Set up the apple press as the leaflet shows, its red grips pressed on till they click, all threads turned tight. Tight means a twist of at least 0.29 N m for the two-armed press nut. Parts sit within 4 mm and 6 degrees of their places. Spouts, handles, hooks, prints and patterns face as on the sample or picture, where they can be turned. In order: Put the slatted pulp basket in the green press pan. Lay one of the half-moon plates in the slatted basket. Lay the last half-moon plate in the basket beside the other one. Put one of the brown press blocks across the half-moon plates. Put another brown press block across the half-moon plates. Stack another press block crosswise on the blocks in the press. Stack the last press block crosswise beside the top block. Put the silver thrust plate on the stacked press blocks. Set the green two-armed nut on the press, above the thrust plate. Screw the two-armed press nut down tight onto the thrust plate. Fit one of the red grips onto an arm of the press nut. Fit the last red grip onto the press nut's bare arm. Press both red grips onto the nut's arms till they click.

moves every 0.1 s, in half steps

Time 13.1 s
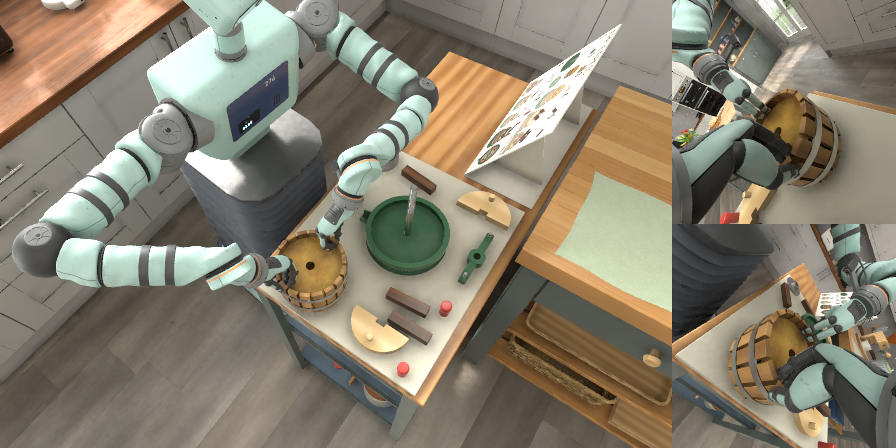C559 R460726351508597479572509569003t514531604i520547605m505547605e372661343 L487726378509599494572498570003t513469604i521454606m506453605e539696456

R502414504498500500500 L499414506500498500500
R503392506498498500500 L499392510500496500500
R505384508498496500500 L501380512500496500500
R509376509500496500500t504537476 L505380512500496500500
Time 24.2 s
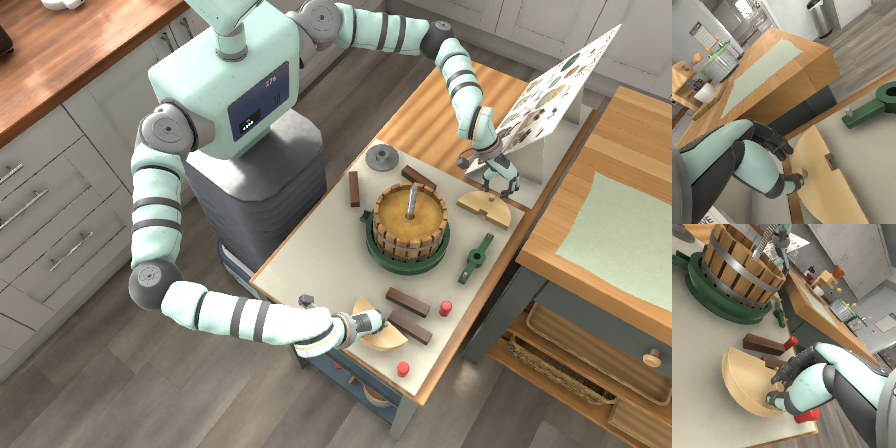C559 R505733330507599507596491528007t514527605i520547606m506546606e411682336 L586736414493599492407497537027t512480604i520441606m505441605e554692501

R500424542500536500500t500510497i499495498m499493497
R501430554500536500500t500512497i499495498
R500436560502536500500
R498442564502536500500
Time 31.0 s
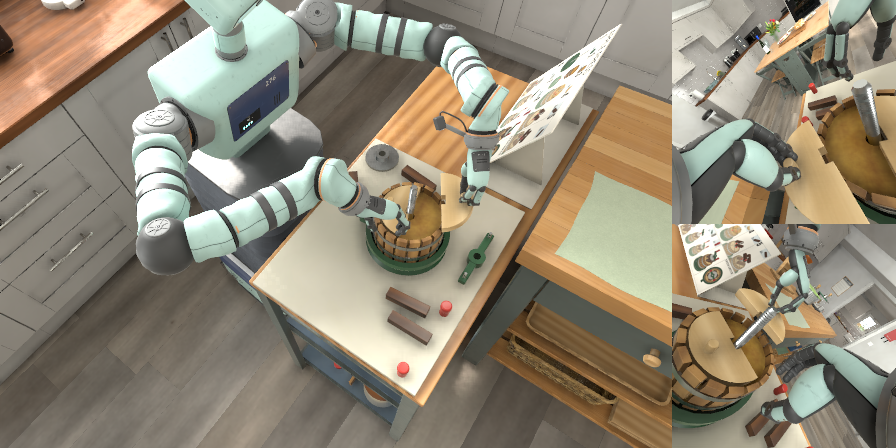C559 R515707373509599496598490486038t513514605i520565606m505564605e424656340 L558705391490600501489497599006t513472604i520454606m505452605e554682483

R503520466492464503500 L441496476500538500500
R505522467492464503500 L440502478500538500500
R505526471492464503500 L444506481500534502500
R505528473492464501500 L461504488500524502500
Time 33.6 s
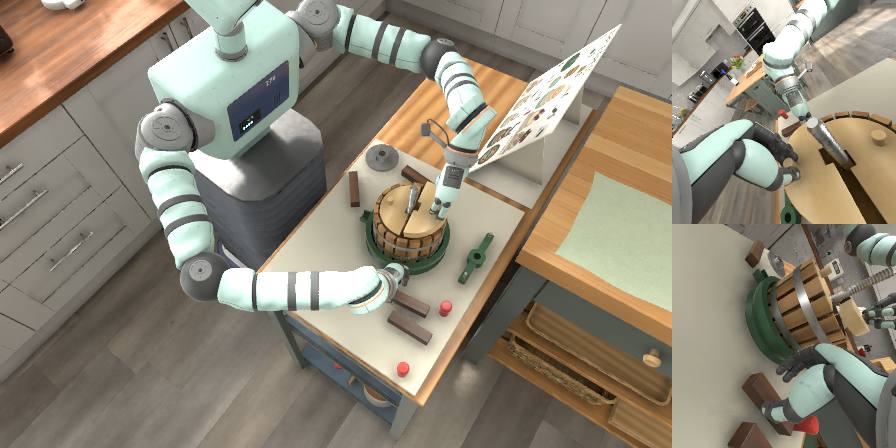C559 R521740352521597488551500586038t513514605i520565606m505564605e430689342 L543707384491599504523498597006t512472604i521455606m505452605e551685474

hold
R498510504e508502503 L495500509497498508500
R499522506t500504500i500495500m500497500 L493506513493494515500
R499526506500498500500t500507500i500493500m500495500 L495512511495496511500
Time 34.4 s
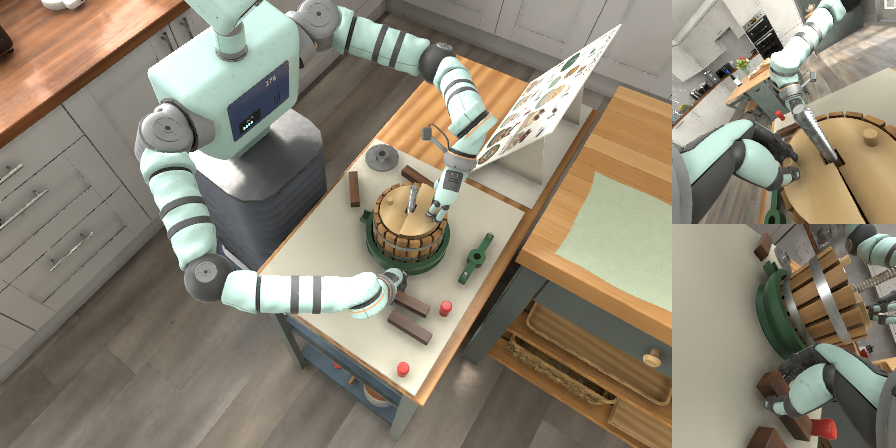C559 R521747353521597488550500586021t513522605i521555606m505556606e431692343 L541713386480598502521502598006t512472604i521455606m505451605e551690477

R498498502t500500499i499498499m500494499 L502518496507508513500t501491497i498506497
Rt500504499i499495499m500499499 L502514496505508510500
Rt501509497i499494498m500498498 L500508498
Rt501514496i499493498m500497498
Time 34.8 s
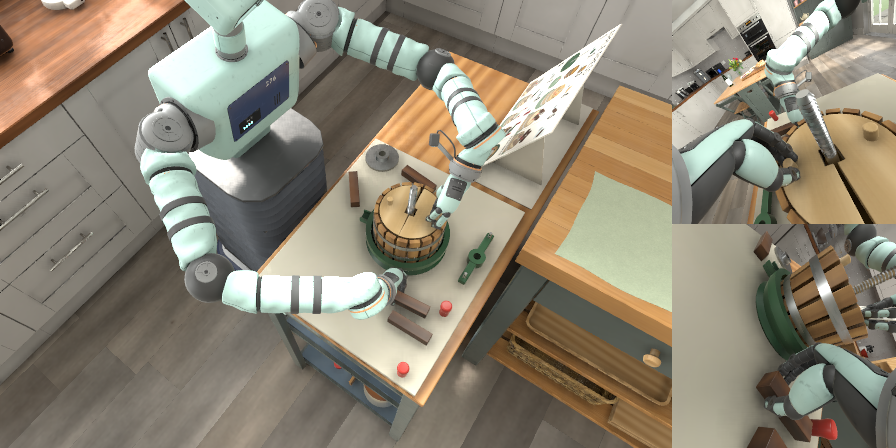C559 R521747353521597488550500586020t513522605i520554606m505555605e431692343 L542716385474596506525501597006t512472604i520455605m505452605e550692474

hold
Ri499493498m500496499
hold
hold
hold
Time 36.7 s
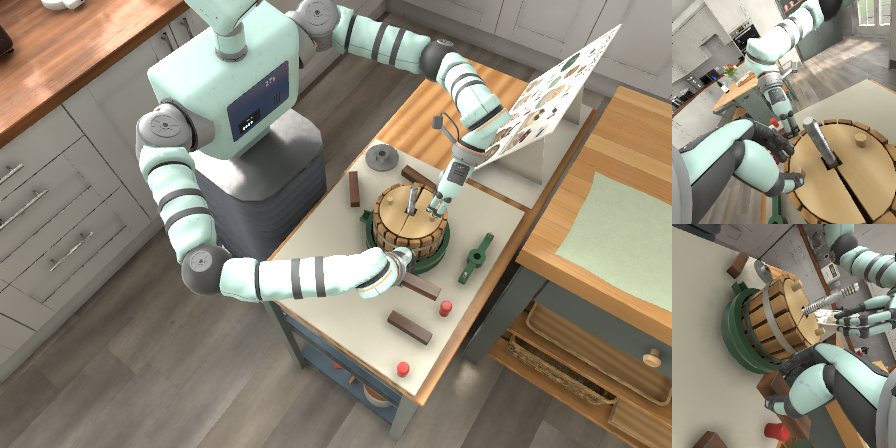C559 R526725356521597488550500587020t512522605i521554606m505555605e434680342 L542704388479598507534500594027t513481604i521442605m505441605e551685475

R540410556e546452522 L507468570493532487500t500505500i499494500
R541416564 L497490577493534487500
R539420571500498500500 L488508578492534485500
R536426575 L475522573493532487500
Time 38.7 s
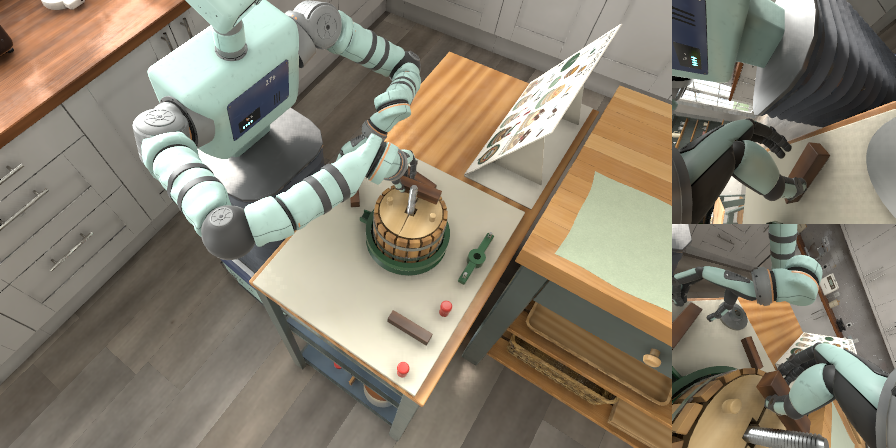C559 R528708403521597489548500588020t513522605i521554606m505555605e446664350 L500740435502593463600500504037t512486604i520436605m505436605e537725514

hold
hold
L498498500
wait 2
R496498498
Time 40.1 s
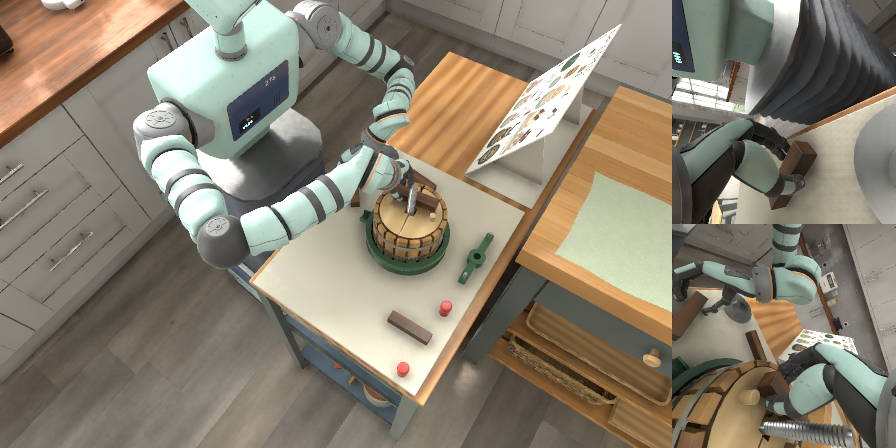C559 R527714401526596487549498587020t513522605i521554606m505555605e444667347 L499747434501593463600500503028t513481604i520440605m505440605e533729515

R498510502 L498508502t500496500i500505500m500505500
R498504502 L498502502t500496500i500505500m500505500
Lt500496500i500505500m500505500
L498498500t500501500i500503500m500500501
Lt500496499i500501499m500501499
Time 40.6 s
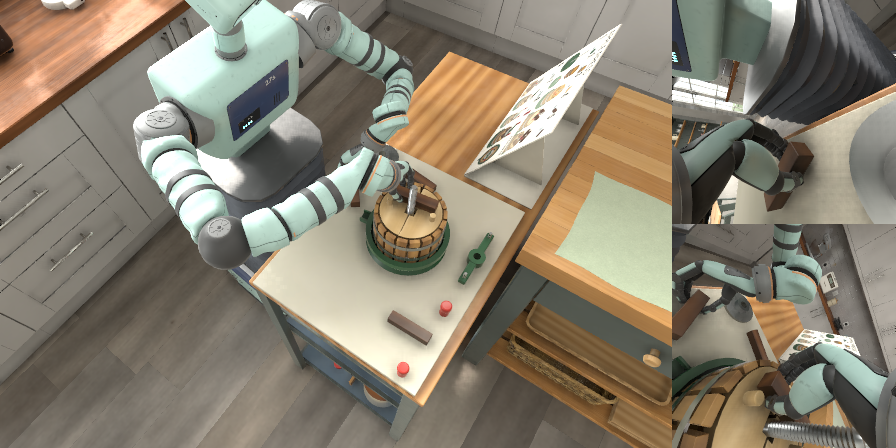C559 R527715401526596487549498587019t512522605i521554606m505555605e444669347 L499748434502593463600500503022t512479605i520445606m505444606e532729516

Lt501491498i500503499m500503498
Lt501488497i500504499m500505498
hold
Lt501489497i499506498m499505498
L498496500
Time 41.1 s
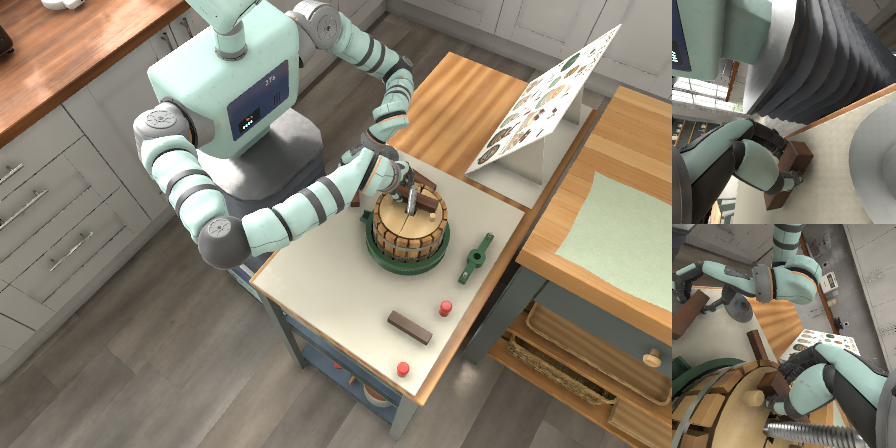C559 R527715401526596487549498587019t512522605i521554606m505555605e444669347 L499748434502593463600500503020t513477604i520445605m506444605e532729516

R498498502 L498486500
Rt502509498i499494498m500497499 L498476500
Rt501503500i500498500m500499500 L498482500
R498498502t500499500i500501500m500501500
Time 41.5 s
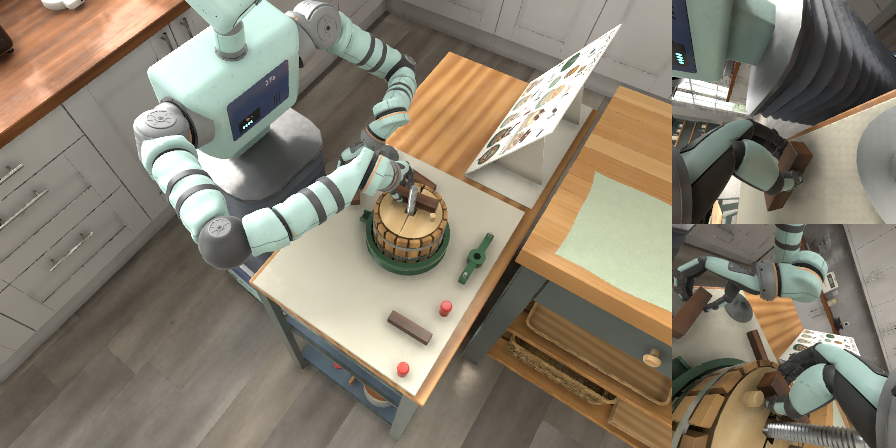C559 R527715401526596487549498587020t512522605i521554606m505555605e444668348 L499745434502593463600500503019t513477604i520445605m505445605e534728515

Rt500499500i500502500
Rt500499500i500502500m500502500
Rt500498500i500503500m500503500
Rt500495500i500507500m500506500
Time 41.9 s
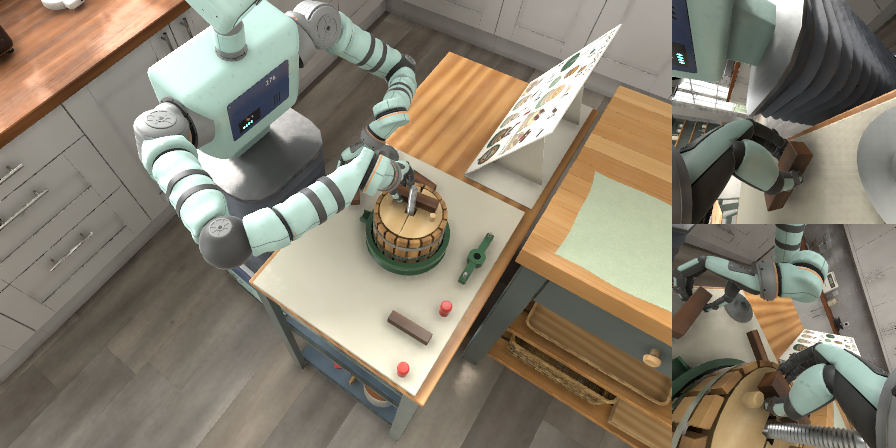C559 R527715401526596487549498587024t512520605i521556606m505557605e444668348 L499745434502593463600500503019t513477604i520445605m505445605e534728515

hold
Rm500504500
Ri499502499
Rt501500499
Rt501500500
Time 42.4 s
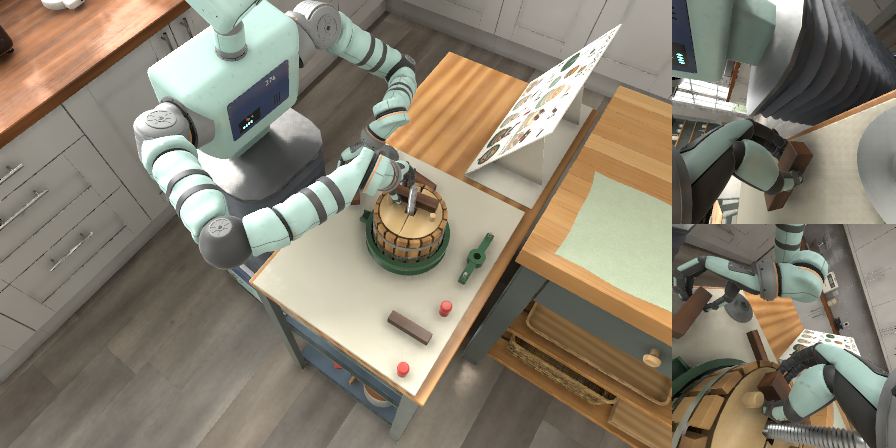C559 R527715401526596487549498587034t512516605i520563605m505562605e444668348 L499745434502593463600500503019t513477604i520445605m505445605e534728515

hold
hold
R496494500
R496488500
R498480502 L498492498500498500500
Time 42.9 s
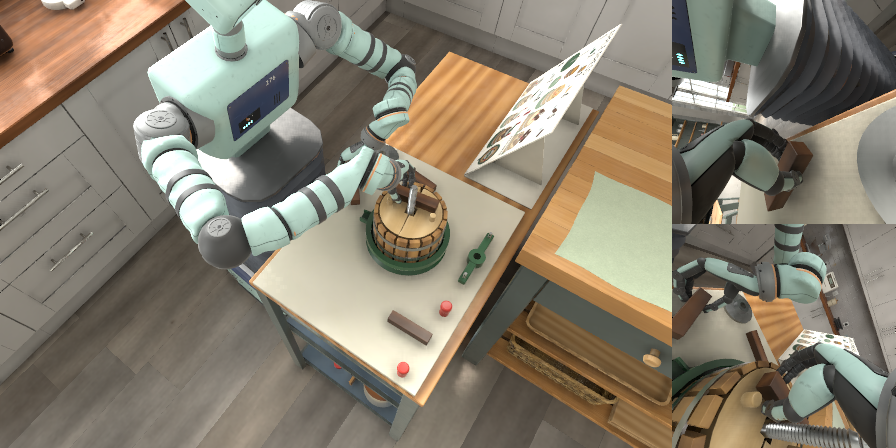C559 R527714401526596487549498587035t513516605i520563605m505563605e444668348 L499745434502593463600500504019t513477604i520445605m505445605e534728515

R498470502 L495464488500486500500
R494460497t500498499i500502500m500502500 L490436477500474498500e523480466
R480454478500500502500 L489420465500468498500e531472447
R463456455502502502500t500499500 L490414455500464500500e536462434
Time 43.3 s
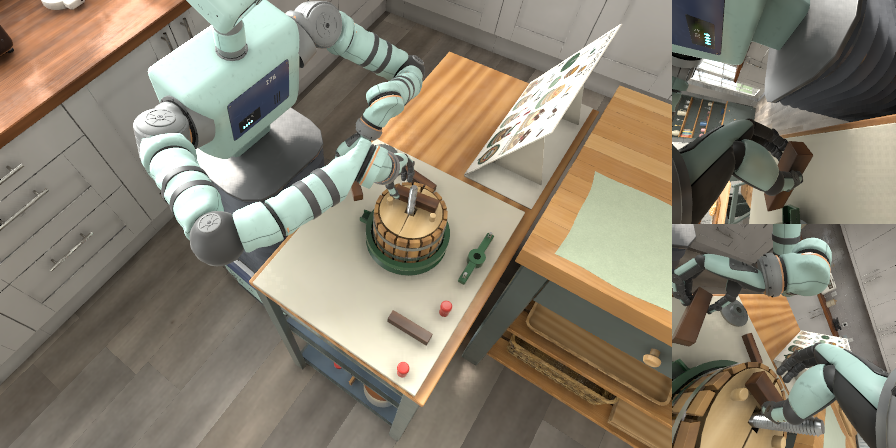C559 R525706399525596487549499587037t513515604i520564605m505564605e442664347 L498733429509593464598499520019t513477604i520445605m505445605e539723508

R453474430502502504500 L491416447500462502500
R453494414503502506500 L492420440498462500500
R465514407503504506500 L498428434498462500500
R477528406503504506500e458522482 L505434427498462500500
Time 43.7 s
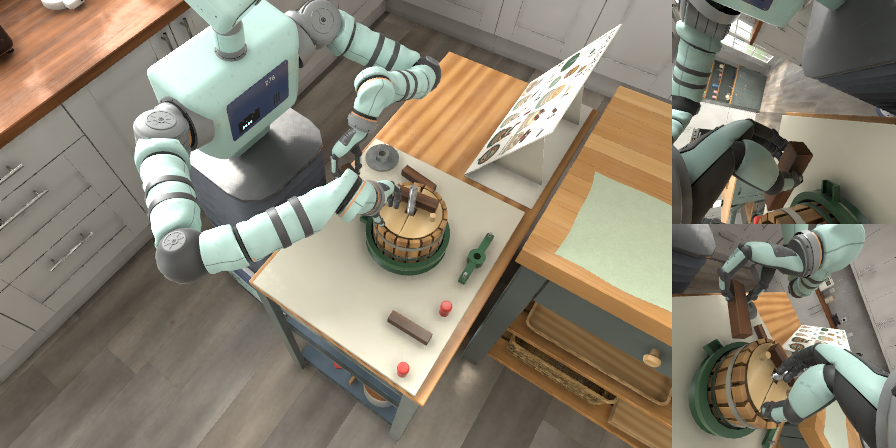C559 R516706379522597489551498586038t513514605i520565605m505564605e429665340 L498714414520593469586499551019t513477604i520445605m505445605e547710490

R489540409503504508500 L516446422498462500500
R502548413503504508500 L528460421498462500500e498468434
R510556417501504506500 L545476423498462500500e491484449
R516560422501504506500 L557490428498462500500e490492465
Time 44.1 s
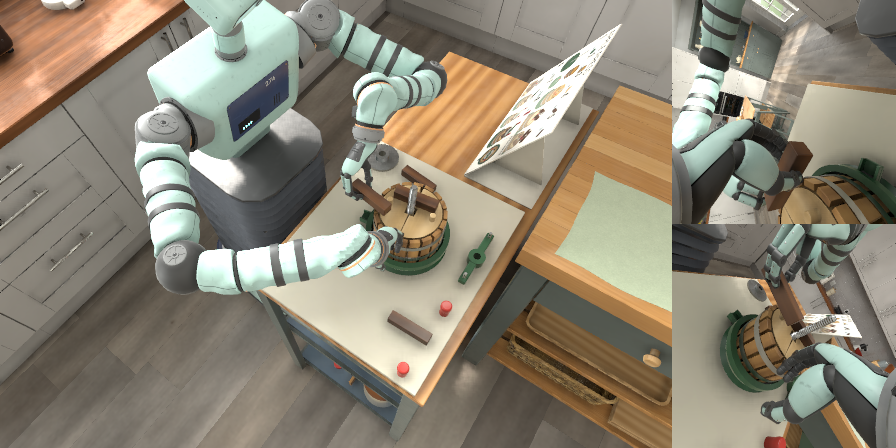C559 R516716361517598491553499585038t513514605i520565605m505564605e426672339 L504707399527593474571499571019t513477604i520445605m505445605e547702475

R519564426501504506500 L570500437498462500500e492496477
R521568430500504504500 L573504449498464500500e492502483
R519570432500504504500 L557504466500472498500
R514568438501504506500 L534502483500484498500
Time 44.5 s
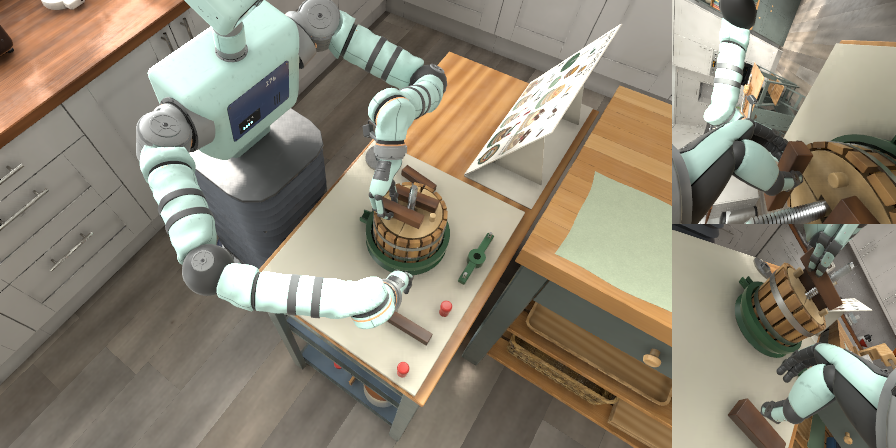C559 R521734343512599493556499583038t513514605i520565605m505564605e433682342 L520708386533593483549499587019t513477604i520445605m505445605e546700471

R506550459 L516500494
R502526480 L504498502498498498500
R499508494498502500500
hold
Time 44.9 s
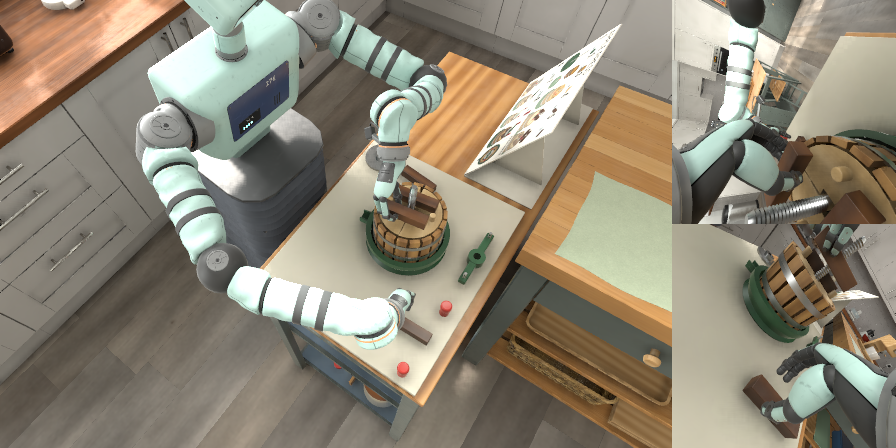C559 R521740338510599493557500582038t513514605i520565605m505564605e438686345 L521708386534593482548499588019t513477604i520445605m505445605e546700471

hold
R498496502500500500500
hold
hold
hold
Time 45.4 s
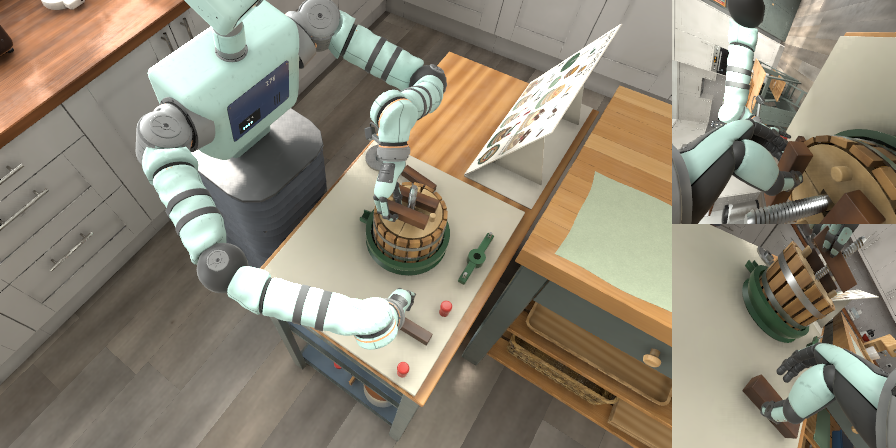C559 R521740338510599493557500582038t513514605i520565605m505564605e438686345 L521708386534592482548499588019t513477604i520445605m505445605e546700471

Lt500490498m501505499
R500496504
L498496504
hold
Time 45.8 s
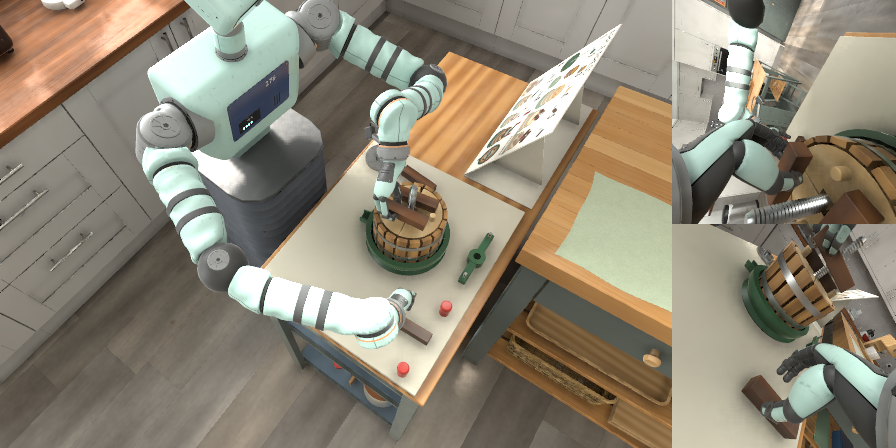C559 R522740338510599493557500582038t513514605i520565605m505564605e438686345 L521708386534592482548499588020t512477605i520445605m506445605e546700471

R498496504
hold
hold
R496512502 L503506508498496496500
R494526503t500504500i500498500m500497500 L505516514495494492500
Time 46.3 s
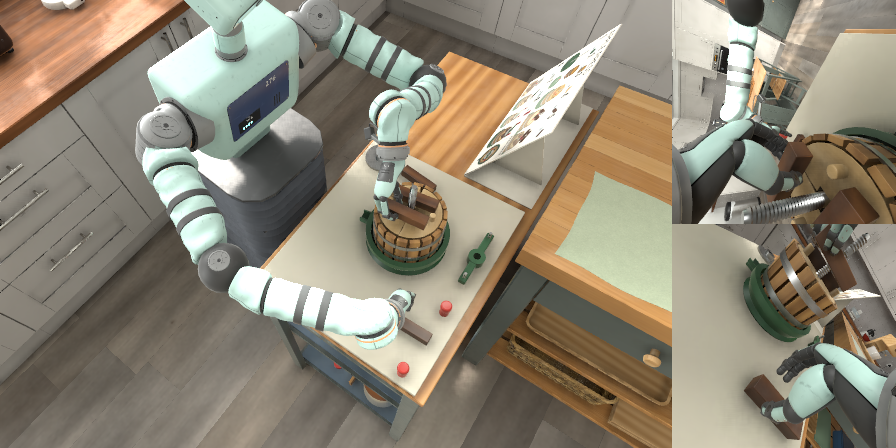C559 R521742338510599493557500582038t513514605i520565605m505564605e438687345 L522709387536592482546499589020t512477605i520445605m506445605e546701472

R496528504t500506500i500496500m500495500 L503524512497496494500
R496524504 L501524506
R496516502t500505500i500496500m500495500 L500518502
R498506502t500505500i500496500m500495500 L498510502t501489497i499505499m499505498
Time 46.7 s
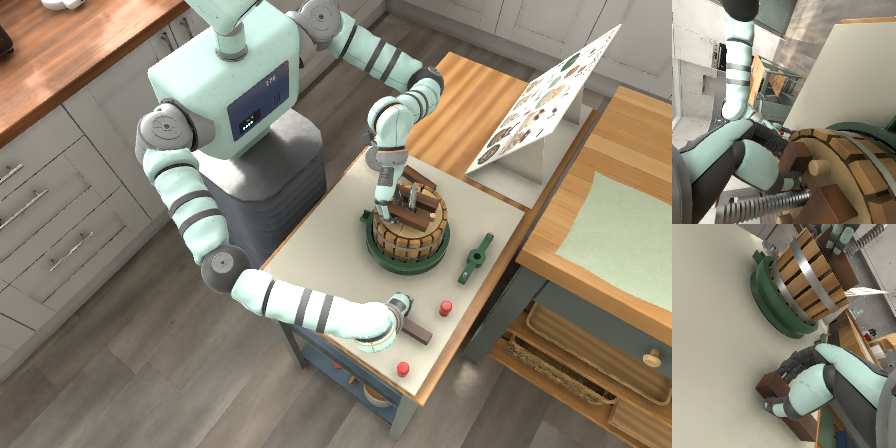C559 R521747338510599493557500582026t513521605i520560605m505559605e439691346 L522715388538591482545499589020t512477605i520445605m506445605e545705475

R498500502t500505500i500496500m500495500 L498504502
R498498502t500505500i500496500m500495500 L498500502
Rt500499500i500496501m501500500
Ri500498500
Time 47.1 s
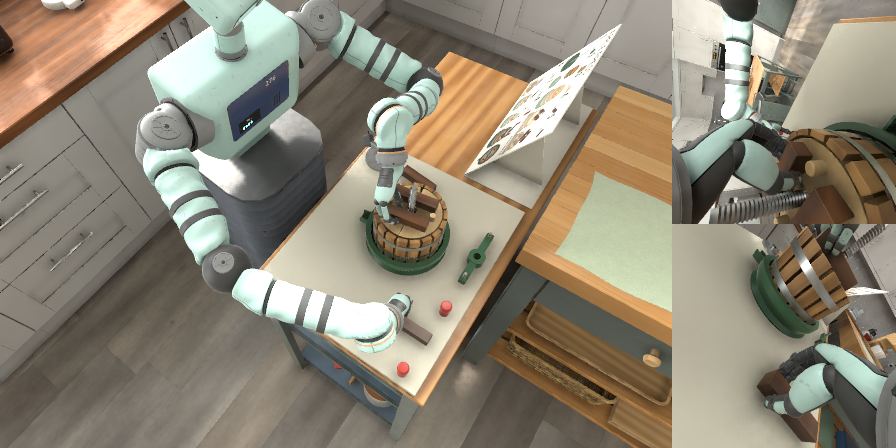C559 R521747338510599493557500582022t513522605i520557606m506556606e439691346 L522715388538591482545499589019t512477604i520445605m506445605e545706475

Rt500506499i500500499m500497499
Rt501512497i500499499m499495498
Rt501514496i499497499m499494498
Ri499496499m500494498
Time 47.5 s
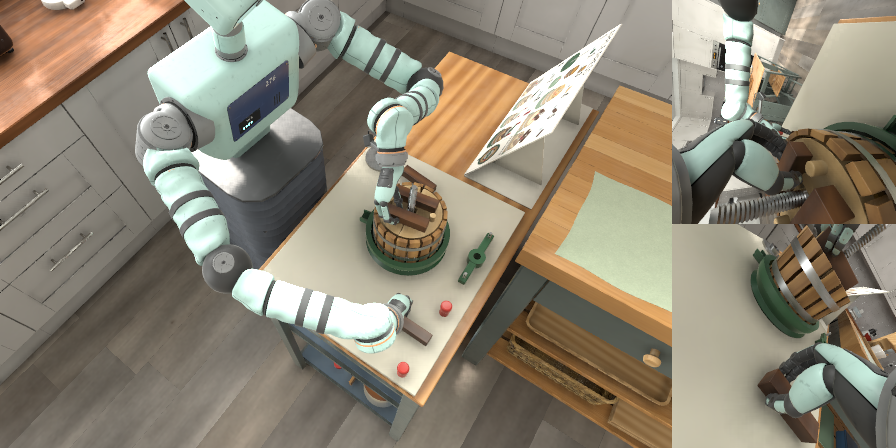C559 R521747338510599493557500582020t513525604i520557605m505556605e439691346 L522715388538591482545499589019t512477604i520445605m506445605e545706475

R498494502t500511497i499495499m500493498
R498484502t500510497
R496472504500502500500 L498498500500502500500t501492498i500504499m500504498
R495454511500514500500e480470484 Lt500497500i500501500m500501500
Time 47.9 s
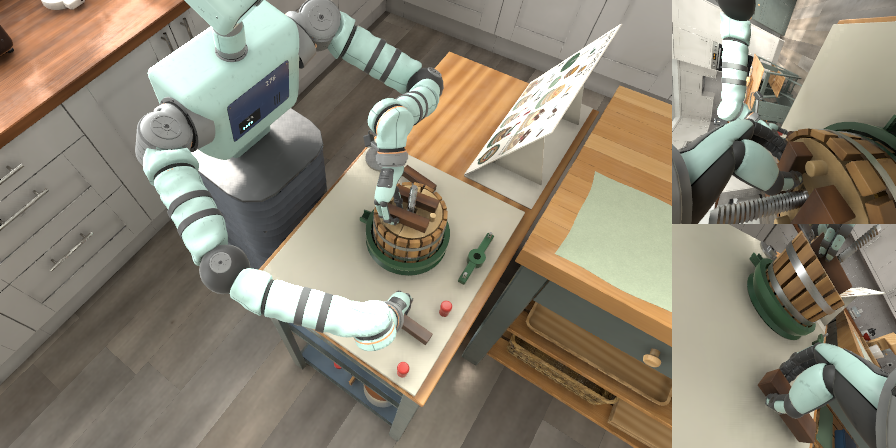C559 R521744339510599493559500581020t513524604i519557605m506556606e438690346 L522715388537591482546499589020t512477604i520445605m506445605e545706475

R492438517500526500500 Lt500501500i500499500m500499500
R487430527500532500500 L498496502t500501500i500498500m500498500
R486428538500536500500 L498494502t500502500i500498500m500498500
R485430548500536500500 L498488502t500502500i500497500m500497500
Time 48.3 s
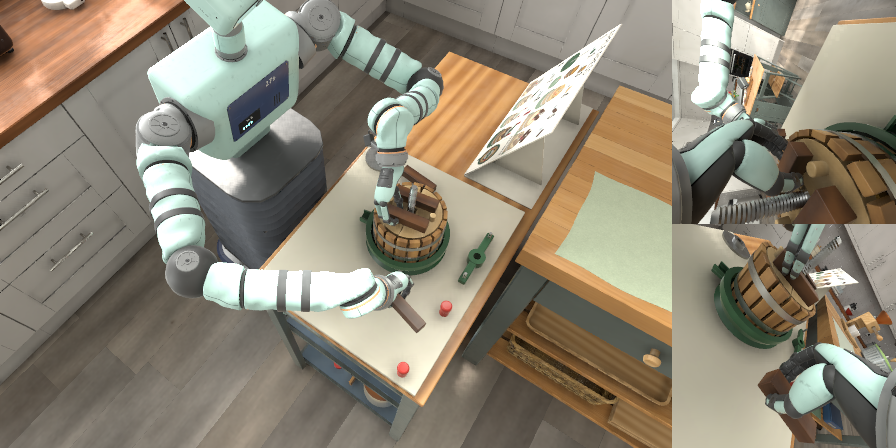C559 R519729345508599490577501564020t513524604i519557605m505556606e428678339 L522715387537591482546499589024t512479605i520443605m506442605e545705475

R483434554502536500500 L500480502t500505500i500495500m500494500
R482440562502538500500e476432496 L500468502m500495500
R482446566502538500500 L499460506t501501500i500499500m500499500
R485450568502538500500 L501456530500504502500t501503500i500496500m500497500
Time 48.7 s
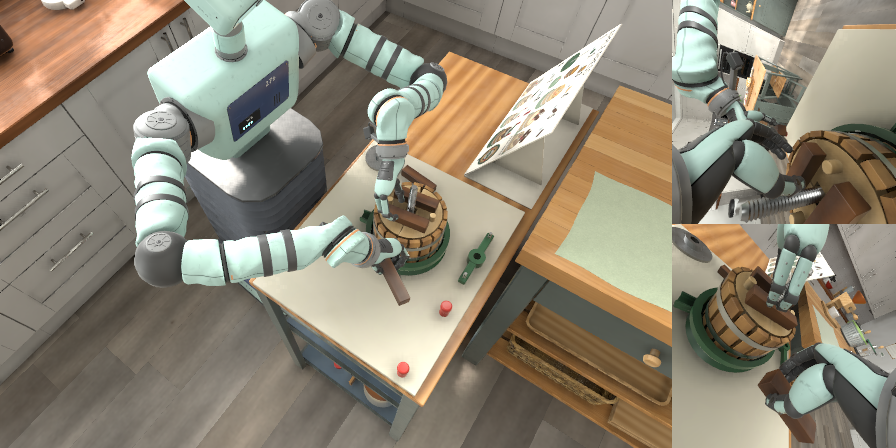C559 R515717358505599488592500539020t513524604i519557605m505556606e421663338 L522708389537591481546499589032t512483605i520439605m506438605e547701474

R487454572502538500500 L506456560503508508500e520480540
R489456575502538500500 L514476585505512510500t500503500e521494568
R493458575500538500500 L522500598507514511500e519508593
R496460577500538502500 L526524600509514513500e508520602
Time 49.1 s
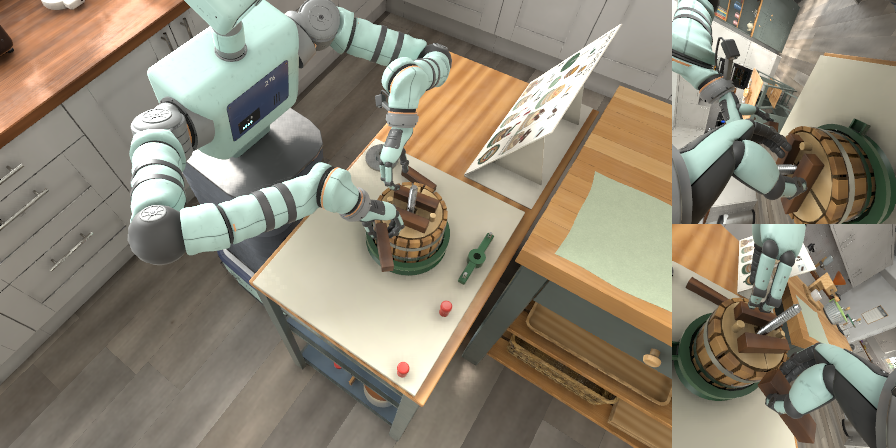C559 R513708374502599487599499511020t513524604i519557605m505556606e424650342 L525705407529594482554500584038t513486605i520435605m506435605e551699488

R497462577502538502500 L528540596509512513500e496530603
R503464576502538500500 L526556584509512511500e485540596
R508468578502538500500 L525570574509514511500e476544585
R515470575500538500500 L526580564509514511500e471544573
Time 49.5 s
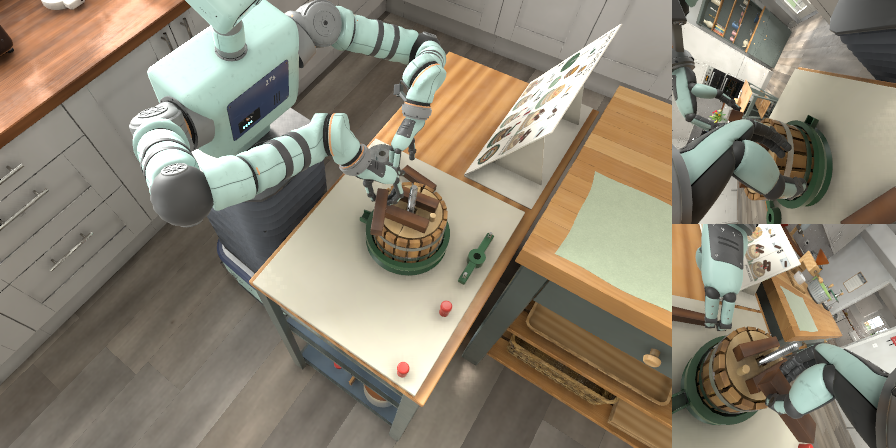C559 R514701391498599488598499483020t513524604i519557605m505556606e435638352 L531719425518597485563500578038t513486605i520435605m506435605e548707510

R527476572500538500500 L528584556511512511500e468542559
R544492558502538500500 L527586554511512511500e467538550
R554506539502536500500 L525580552511512509500e470530543
R542512518500526500500 L518554538507510505500
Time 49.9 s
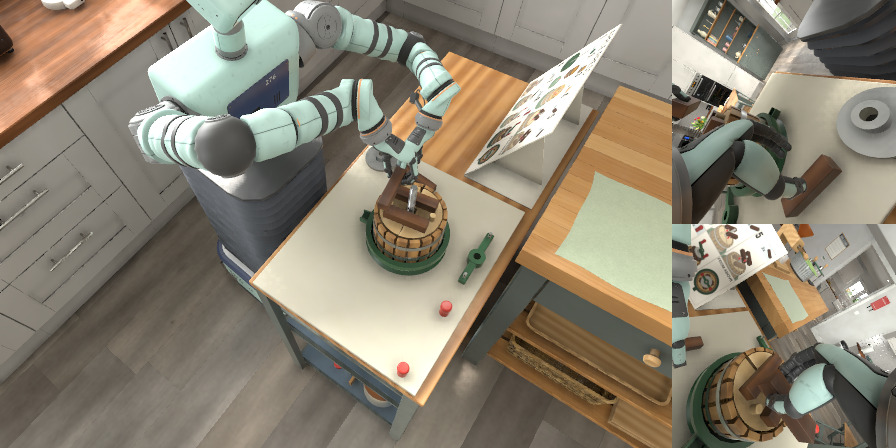C559 R524701402494599489590500456020t513524604i519557605m505556606e451632368 L537738436509599491569501572038t513486605i520435605m506435605e541716522

R522508504500514498500 L508526521504506502500
R506504497 L501508508
hold
hold
